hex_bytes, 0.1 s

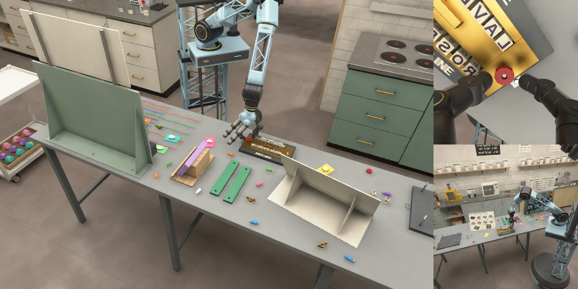R 163 1129 1337, -2 100 -1, -93 -3 -36, 33, tips 0 -29 176, 30 125 157, 0 27 178, -30 125 156. Base. Camera 1192, -1 66 75, 100 1 0

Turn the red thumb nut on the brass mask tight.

8027FC8017FD80F5AEC82800800800800800800800800800800800800800800800
